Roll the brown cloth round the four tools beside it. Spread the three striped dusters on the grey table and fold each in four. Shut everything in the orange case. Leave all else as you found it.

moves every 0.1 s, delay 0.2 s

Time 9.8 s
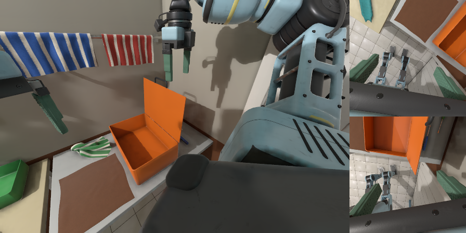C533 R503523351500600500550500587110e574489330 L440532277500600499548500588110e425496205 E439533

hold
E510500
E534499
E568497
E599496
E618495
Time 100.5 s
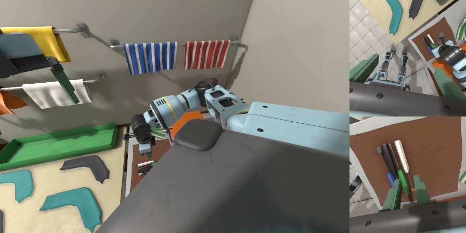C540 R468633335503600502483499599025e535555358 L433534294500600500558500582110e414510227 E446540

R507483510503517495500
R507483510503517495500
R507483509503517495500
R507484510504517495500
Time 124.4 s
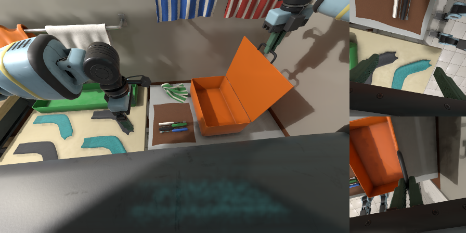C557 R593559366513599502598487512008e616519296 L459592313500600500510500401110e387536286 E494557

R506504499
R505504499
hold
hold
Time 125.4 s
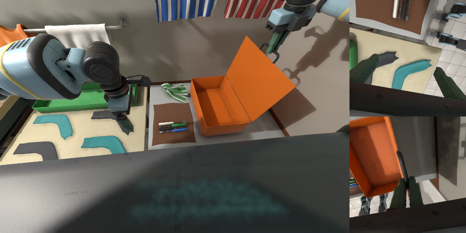C557 R595559366512599502598487512008e617519295 L459592313500600500510500401110e387536286 E494557

R504504499
R504504499
R504504499
R504504499
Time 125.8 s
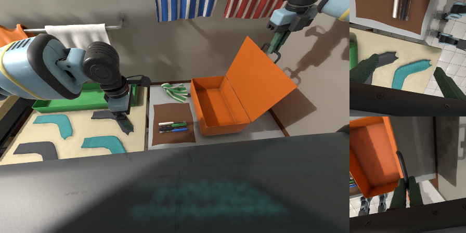C557 R597559366512599502598487512008e617520295 L459592313500600500510500401110e387536286 E494557

R504504499
R504503499
R500500500500500500500
hold
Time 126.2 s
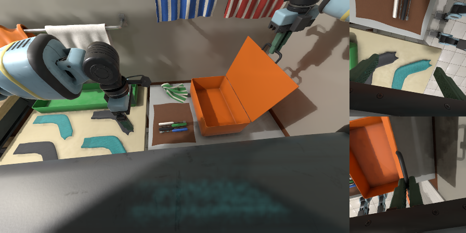C557 R598559366512599502598488512008e617520295 L459592313500600500510500401110e387536286 E494557

hold
hold
hold
hold
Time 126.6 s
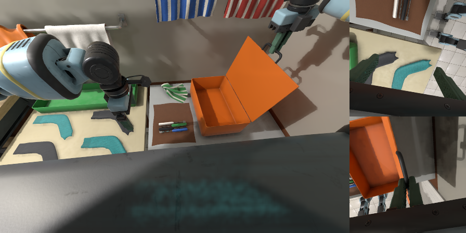C557 R598559366512599502598488512008e617520295 L459592313500600500510500401110e387536286 E494557

R500500500500500500522
hold
hold
hold
hold
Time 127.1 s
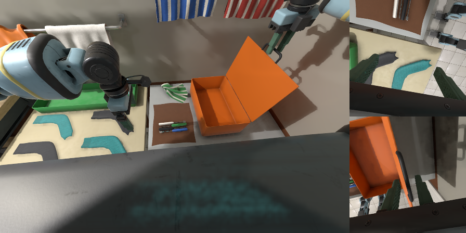C557 R598559366512599502598488512030e617520295 L459592313500600500510500401110e387536286 E494557

hold
R499496500
R499490499
R497482499
R494477498500499500500
R487477494499496501500
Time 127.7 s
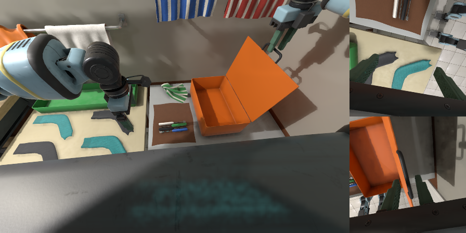C557 R597555366512599502598488512030e616518295 L459592313500600500510500401110e387536286 E494557

R479483489499492502500
R469490484499488504500
R462496479498485505500e503497496
R458499477498483505500
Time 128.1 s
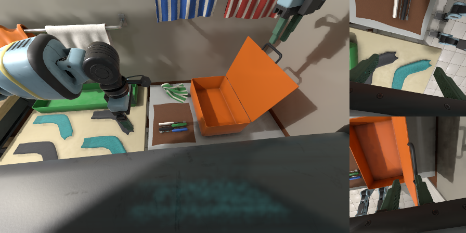C557 R588547362509600502597491523030e615516295 L459592313500600500510500401110e387536286 E494557

R457500477498483505500
R460505479498483504500
R464508482498483503500
R468511484499483502500
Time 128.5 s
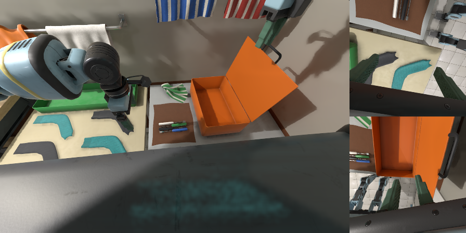C557 R570548352502600501588498547030e615516295 L459592313500600500510500401110e387536286 E494557

R471514486499482501500e496502504
R472515488500482501500
R472516488500482501500
R473516488500483500500
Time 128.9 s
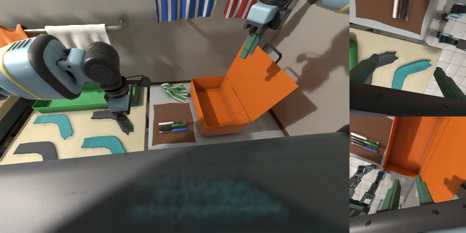C557 R557553345501600500573499569030e613517297 L459592313500600500510500401110e387536286 E494557

R473516488499483500500
R473515488499482500500
R472516487500482500500
R473516487500483501500e489503508
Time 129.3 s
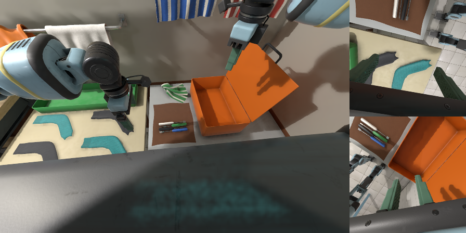C557 R545560340501600500552500585030e609519301 L459592313500600500510500401110e387536286 E494557

R473516487500482501500
R473516488500482500500
R472516488500482500500
R472516487500482500500
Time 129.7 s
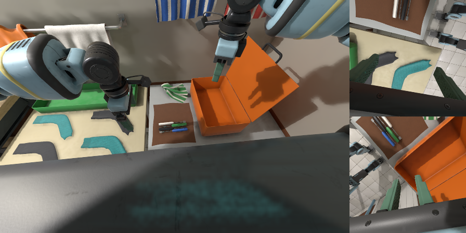C557 R534567334500600500528500596030e604521305 L459592312500600500510500401110e387536286 E494557

R473515488500483500500
R474515488500484500500
R477514489500485500500e484503507
R483510492500488500500
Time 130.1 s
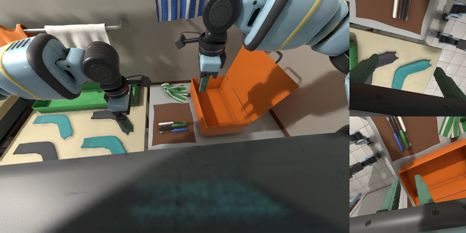C557 R522574329501600500502500600030e596524309 L459592312500600500510500401110e387536286 E494557

R488506494500492501500
R495505497
hold
R500500500
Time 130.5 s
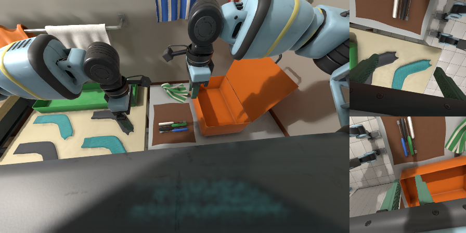C557 R517577326500600500489500599030e592525311 L459592313500600500510500401110e387536286 E494557

hold
hold
Re499486498
Re498473495
R499499500e496467493
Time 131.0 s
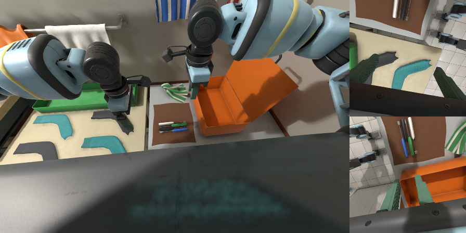C557 R517577326500600500490500599030e592523311 L459592313500600500510500401110e387536286 E494557

R499499500500499500500e495470493
Re494470492
Re492470491
R500498500e490470490
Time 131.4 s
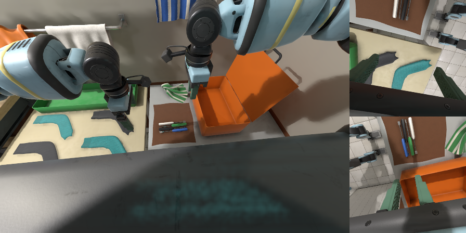C557 R517578326500600500489500599030e590510307 L459592312500600500510500401110e387536286 E494557

Re489470489
Re486472489
Re486474489 Le500501500
hold
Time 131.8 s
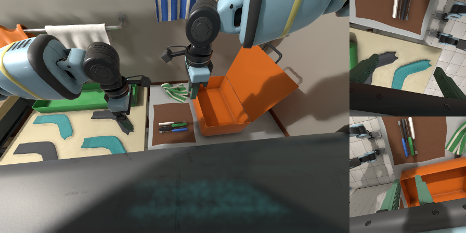C557 R517577326500600500489500599030e586498303 L459592313500600500510500401110e387536286 E494557

hold
hold
R500500501
hold
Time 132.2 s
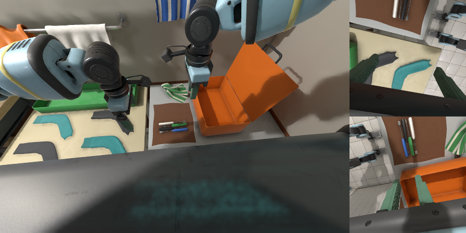C557 R517577326500600500490500599030e583493301 L459592313500600500510500401110e387536286 E494557

R500502500 L500501500
R500509499499500499500e511530514 L500509499499500500500e499521503
R500520500498500499500e520562527 L500520499498500500500e499544507
R501529502e521579530 L500528500e499557509
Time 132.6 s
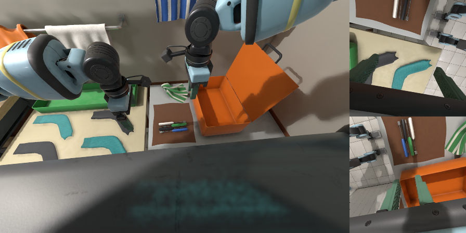C557 R517578326500600500489501599030e585497303 L459592312500600500510500401110e387538286 E494557

R501526502e517576524 L500525501500500500500e500554508
R501522500e511568518 L500522500e501548507
R500518499501501500500e506557514 L500518499e502540507
R500515500e503553511 L500515500501500500500e502536506
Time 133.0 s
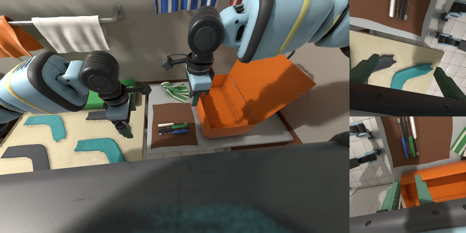C557 R518579317501600498489502599030e592519306 L459593304500600498510498401110e387551281 E494557

R501512500501500500500e500552510 L500512501501500500500e503534506
R501505500e498544508 L500505501501500500500e504527506
R500499500e497523504 Le503512503
R499499499500500500500
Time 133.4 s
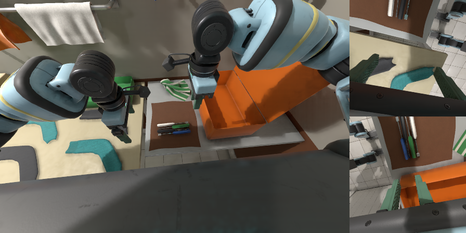C557 R518573313500600500489500599030e593530306 L460588299501600500510500401110e389555279 E494557

hold
hold
R500507498 L504505499500500500493
R501515495 L508509498500500500474e505497504
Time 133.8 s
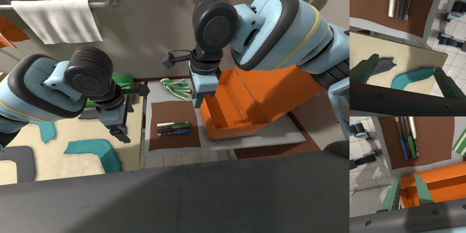C557 R518573313500600500489500599030e593532306 L460588299500600500510500401110e389556279 E494557

R502526490 L515516497e506493507
R502534486 L520521496500500501467e510492510
R502540485 L524525495e516501511
R502543484 L526526496500500500472
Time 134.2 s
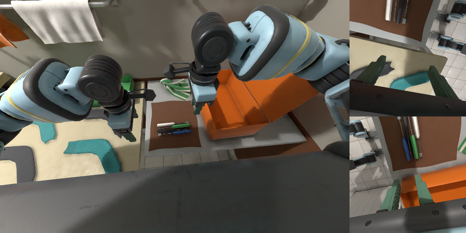C557 R519583309500600500489500599030e594537306 L466594298500600500510500401070e393554282 E494557

R502544483 L526528496
R502541484 L524526496501499500485
R502540487 L521527496
R501537491501500500500 L517527497
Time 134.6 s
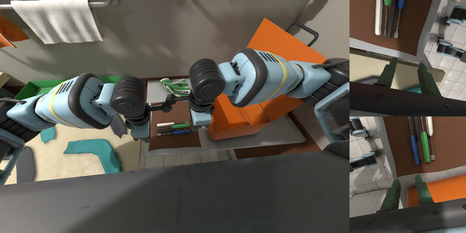C557 R519601301500600499489501599030e596548304 L477605296499600500511500401033e402559286 E494557

R500534494 L512526497
R500529497 L509523498500500499497
R500522498e500507498 L506517498
R501514498e500504498 L504511499500500500500
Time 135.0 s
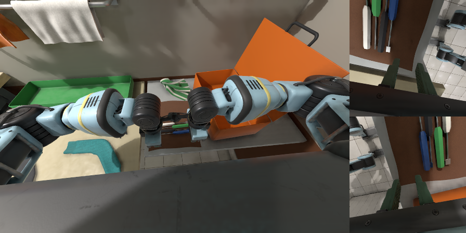C557 R519616298500600500489500599030e596556302 L482616295500600500511500401030e407566286 E494557

R500506500 L502506500
hold
hold
hold
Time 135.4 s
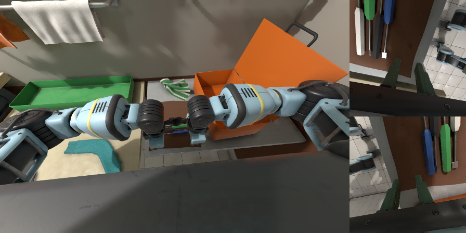C557 R520620298500600500489500599030e596558302 L483620295500600500511500401030e408568286 E494557

R501500500 B500501499
R502500501 L502499500 B500503498
R503500502500499500500 L503500501500499500500 B499506496
R503500502 L503500501 B499508494
R503500502500498500500 L503500500500499500500 B499508494
R503500502 L504500501500499500500 B499507495
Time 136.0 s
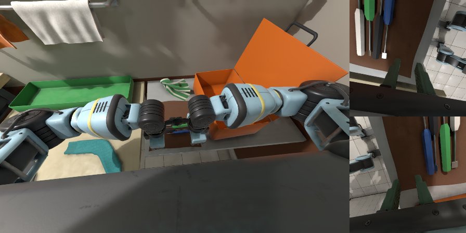C557 R520620299500600500488500599030e596557301 L484620295499600500512500401030e408568286 E494557

R503501502 L503500501500499500500 B499505496
hold
hold
hold
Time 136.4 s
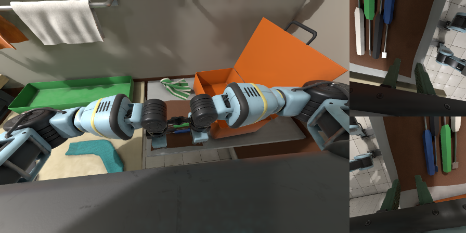C557 R522620299500600500487500599030e598557301 L486620295500600500513500401030e410568287 E494557

hold
hold
hold
hold
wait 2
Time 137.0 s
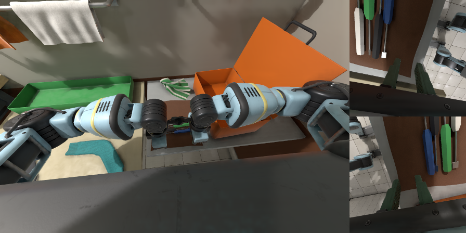C557 R522620299500600500487500599030e598557301 L486620295500600500513500401030e410568287 E494557

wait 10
Re498486504
R499500500e495472509
Re492466510
R500500500500500500500e492467508
R500499501e490465507
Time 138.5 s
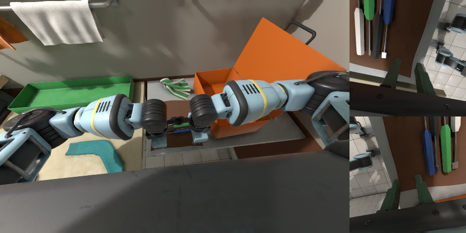C557 R522620299500600500487500599030e596548304 L486620295499600500513500401030e410568286 E494557

Re488466506
R499499500500499500500e486466505
Re483465504
R500500500e482467502
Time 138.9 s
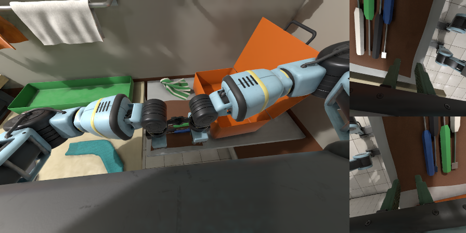C557 R522620299500600500487500599030e591533307 L486620295500600500513500401030e410568287 E494557

Re481467501
Re477466499 Le500500500
R500501499500500500500e480475498
hold
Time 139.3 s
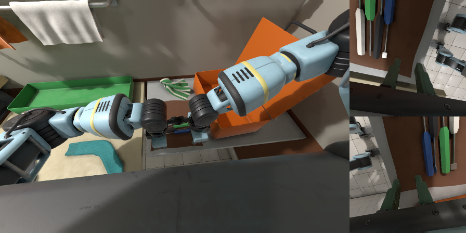C557 R522620298500600499487501599030e582518307 L486619294499600500513500401030e410568286 E494557

hold
hold
hold
hold
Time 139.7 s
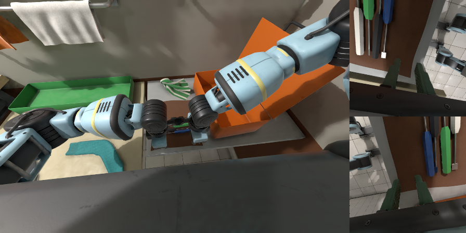C557 R522620299500600500487500599030e579516307 L486620295500600500513500401030e410568287 E494557

R500502500 L500503501
R500506499e503509502 L500506502
R501510498e505516503 L500510504e500504499
R501512497e506517503 L499512505
R500510499e504515502 L500510504
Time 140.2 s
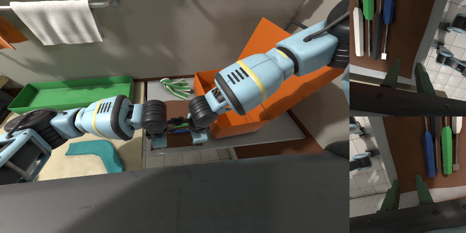C557 R522622299500600500487500599030e581519308 L486622296500600500513500401030e410569286 E494557

R501508499e505514501 L500509502
R500503500 L500503502
hold
hold
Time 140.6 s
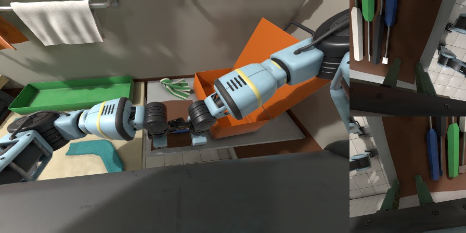C557 R522626299500600500487500599030e582525308 L485626298499600500513500401030e410570286 E494557

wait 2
R500501500 L500501500
R500502500 L500502500
R500502500 L500503500
R500502500 L500503500
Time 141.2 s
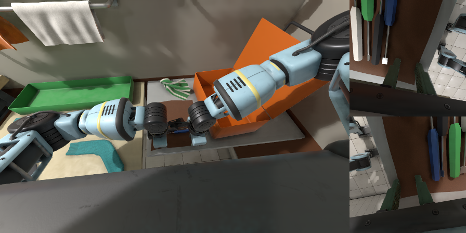C557 R522626299500600500487500599030e582525309 L485627298500600500513500401030e410571286 E494557

R500503500 L500502500
R500503500 L500502500
R500502500 L500503500
R500502500 L500503500
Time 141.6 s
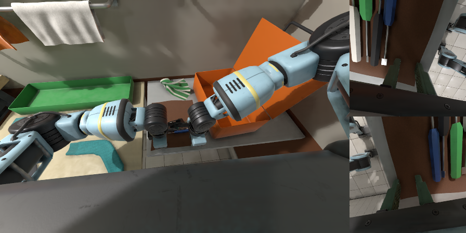C557 R522628299500600500487500599030e582526309 L485628298500600500513500401030e410571285 E494557

R500502500 L500502500
R500502500 L500502500
hold
R500501500
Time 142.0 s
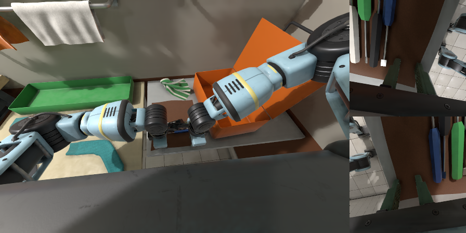C557 R522628299500600500487500599030e582527309 L485629297500600500513500401030e410572285 E494557

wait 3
R500501500 L500502501
R500502500
L500502500
R500503500500500500497 L500502500500500500496
L500503500
R500502500500500500496 L500503500500500500494
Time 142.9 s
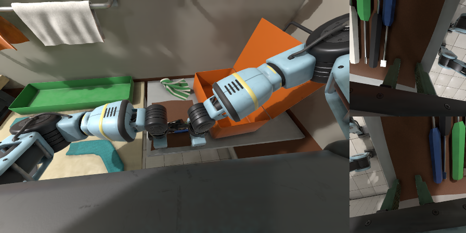C557 R522629299500600500487500599030e582527309 L485629298500600500513500401030e410572285 E494557

hold
R500502501500500500497 L500503501500500500497
hold
R500503501501500500497 L499502501500499500497
